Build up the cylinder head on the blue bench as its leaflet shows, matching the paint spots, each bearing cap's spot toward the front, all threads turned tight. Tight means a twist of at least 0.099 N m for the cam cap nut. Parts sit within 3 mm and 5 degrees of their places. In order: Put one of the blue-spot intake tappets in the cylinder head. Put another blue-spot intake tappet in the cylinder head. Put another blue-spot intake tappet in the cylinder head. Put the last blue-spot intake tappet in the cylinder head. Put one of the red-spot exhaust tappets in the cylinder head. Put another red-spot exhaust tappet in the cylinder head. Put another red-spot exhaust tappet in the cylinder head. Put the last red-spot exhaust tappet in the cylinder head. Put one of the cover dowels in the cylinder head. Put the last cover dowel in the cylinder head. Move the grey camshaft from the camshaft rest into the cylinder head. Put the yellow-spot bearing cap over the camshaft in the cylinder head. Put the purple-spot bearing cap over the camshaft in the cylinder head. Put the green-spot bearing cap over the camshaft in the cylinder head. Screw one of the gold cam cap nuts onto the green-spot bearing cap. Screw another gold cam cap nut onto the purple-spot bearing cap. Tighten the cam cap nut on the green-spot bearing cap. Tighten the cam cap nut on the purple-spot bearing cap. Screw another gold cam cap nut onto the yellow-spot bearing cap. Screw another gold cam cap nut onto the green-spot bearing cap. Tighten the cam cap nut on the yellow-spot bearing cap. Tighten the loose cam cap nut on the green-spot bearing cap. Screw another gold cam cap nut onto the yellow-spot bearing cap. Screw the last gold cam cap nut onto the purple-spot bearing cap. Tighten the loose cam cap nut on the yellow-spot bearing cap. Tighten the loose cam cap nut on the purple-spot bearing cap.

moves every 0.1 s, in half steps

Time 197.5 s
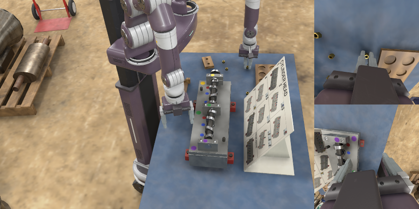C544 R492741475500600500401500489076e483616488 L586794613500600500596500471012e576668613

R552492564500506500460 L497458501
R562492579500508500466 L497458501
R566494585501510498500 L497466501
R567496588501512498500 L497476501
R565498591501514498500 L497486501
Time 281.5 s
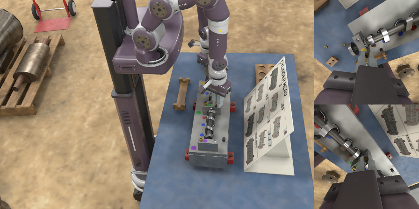C544 R532753506500600500576500435012e524626510 L529753555500600500426500432012e519628573

R498496504500578500500 L496498503500576500500
R498496504500584500500 L496498503500584500500
R498496504500576500500 L498498504500578500500
R498496504499562497500 L498498504500564500500
R498496504499546497500 L498498504500546500500
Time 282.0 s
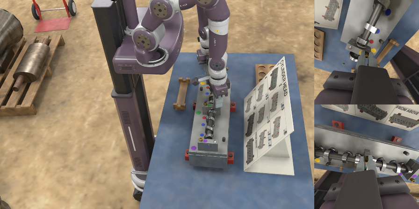C544 R532753506500600500517500401012e525626510 L529753556500600500400500495012e519628573

R496496503500526500500 L498498504500526500500
hold
hold
R496496503500502500510 L498498504500502500510
hold
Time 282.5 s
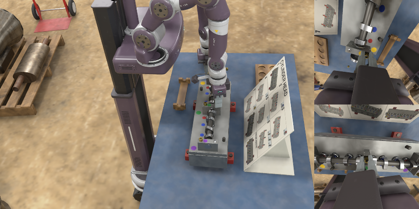C544 R532753506500600500506500400014e525626510 L529753556500600500400500506020e519628573

hold
R499498502
R499496502 L499496502
R499484502 L499480502
R499468502 L500462504500498500505
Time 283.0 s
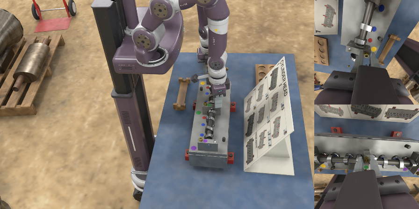C544 R532751506500600500506500400022e524625510 L529751556500600500400500506022e518627574

R498458504e471466512 L504462518500496500500
R498456504e467466514 L512474533500492500500
R498464504e475474509 L525496556500474500500
R499476502e484480505 L536518573500456500500
R499488502e494492503 L541536581500444500500
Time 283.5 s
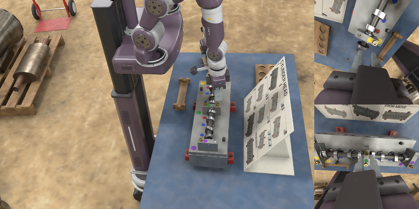C544 R532742506501600500506500400022e517616513 L535748567500600499401500487027e523623582

Re499498502 L538546581500436500500
Re499500502 L537552576500432500500e573542521
R499498502 L533554574501430498500e575548524
L531558573500430500500e574554530
L531560573500432500500
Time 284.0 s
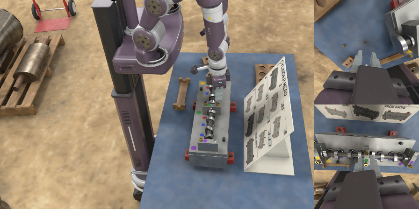C544 R532741506500600500506500400022e517616513 L545762588499600500428499430027e542635590

L535560571501434498500
L533562570501440498500
L531566569501446498500
L531564566501454498500
L528558558501470498500
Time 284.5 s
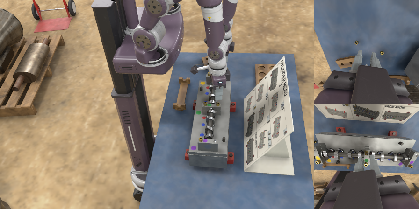C544 R532741506500600500505500400022e516616513 L555780607499600500475499403027e557652607

L523552546501484498500
L515540531501492498500
L508526518
L502512508
hold
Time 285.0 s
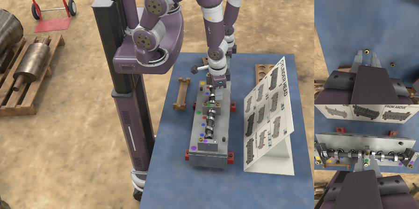C544 R532741506500600500505500400022e516616513 L559789614499600500482500402027e561662615

hold
hold
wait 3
R498498499 L498500499
hold
hold
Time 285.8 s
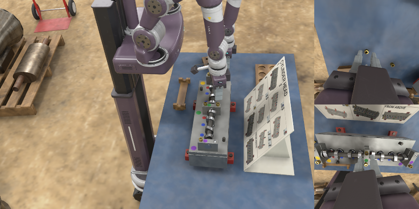C544 R532741506500600500506500400022e516616513 L559790614500600500482500402027e561662614

hold
Re514498494 L498512499500498500500
L498524499
R500500500 L500524500
L499516502
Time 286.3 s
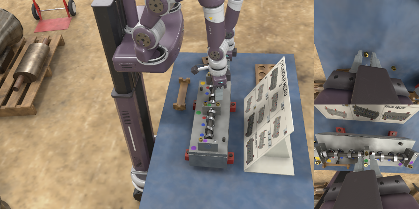C544 R533742506500600500506500400022e518616512 L559794614499600500483500401027e562666614

L497510501
L497508501
L498504499
hold
hold
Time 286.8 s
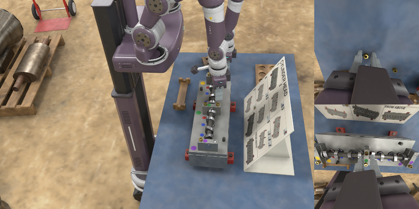C544 R533741506500600500505500400022e518616512 L559796614500600500483500401027e562668614

L499500502498498499473
hold
L497498501500500500500
hold
hold
hold
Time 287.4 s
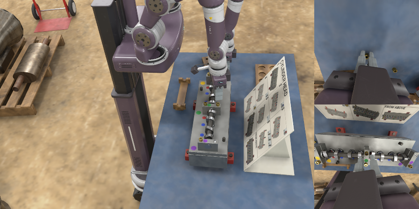C544 R533741506500600500505500400022e518616512 L559796614500600500484500401012e562668614

R513502518500500500505 L497478505
R529504538500502500500 L495456513501498498500
R543510559500504500500 L489444537500488500500
R554518574500508500500 L482438559500480500500
R552524585500510500500 L479438573500470500500
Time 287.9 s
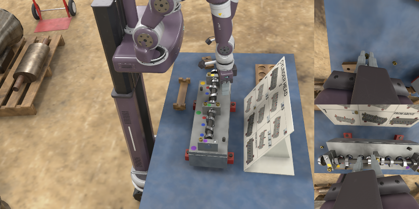C544 R542744517499600500502500400027e525619521 L557784621501600500492500400012e560657622

R546528588501512498500 L477440578502460501500
R539532589502514496500 L475444582501454503500
R533534588501514498500 L474448579501454503500
R525534590501516498500 L478456572502464501500
R516536593503516499500 L481466562502474501500
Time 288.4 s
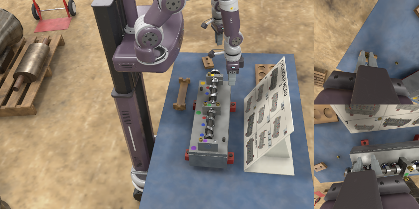C544 R552753541499600499488499401027e533629540 L551770643501600499529499404012e553642644

R508536595503516499500 L485478546502484501500
R501534596504516497500 L489486530502492501500
R491536593504514497500 L494492515
R484540589503512499500
R479546586503512499500
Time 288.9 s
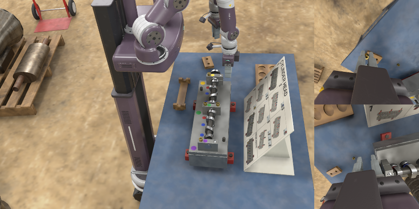C544 R552764567500600499475499403027e534640560 L549767650500600500537500407012e549639650

R474550583503510499500
R471562571501506498500
R474570557501504498500
R478570545
R481562535
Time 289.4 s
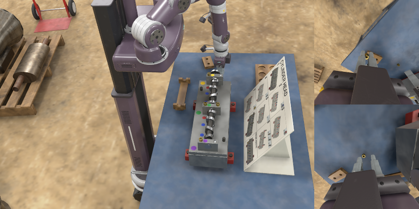C544 R546782585500600499469499405027e532656576 L549767650500600500537500407012e549639650

R484546521503500499500
R489530512
R494514506
hold
hold
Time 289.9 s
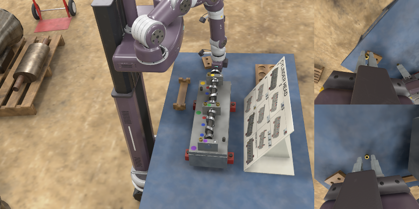C544 R544789589500600499469500405027e531664579 L549767650500600500537500407012e549639650

hold
hold
hold
L496496498
R497498496 L497496496
hold
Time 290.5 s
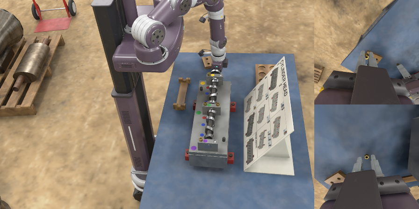C544 R544789588500600500469500405027e531664579 L549767650500600500537500407012e549639650

hold
L496498498
hold
R498502499
R496512500
R496522500
R496522498
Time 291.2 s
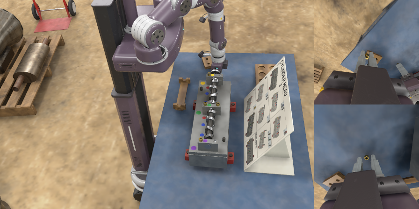C544 R544792588500600500469500405027e531666579 L549767650500600500537500407012e549639650

R498516499
R498514499
R498510499
hold
hold
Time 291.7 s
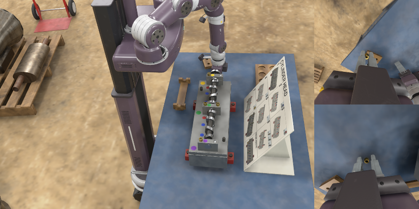C544 R544796588500600500469500405027e531670579 L549767650500600500537500407012e549639650

R498498499500502500473
hold
hold
hold
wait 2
R494474494
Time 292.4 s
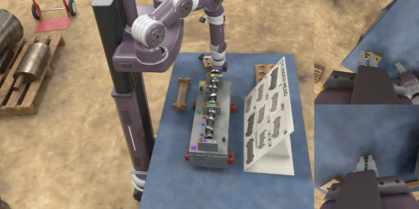C544 R544796588500600500468500405012e531670579 L549767650500600500537500407012e549639650

R488446489
R477424479
R469408468500498500500 L497494496
R463404462499494502500 L498480487
R463404460499488502500 L494464472501498498500
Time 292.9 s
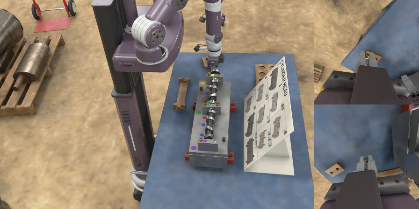C544 R538775582501600500470501405012e528648575 L549765649500600500537500407012e549637649

R460406456499484502500 L493460442500486500500
R461412454499484502500 L491462414500474500500
R471438464499488502500 L490464400498464499500
R484474483 L490468404497458501500
R496494495499498502500 L493482442497472501500
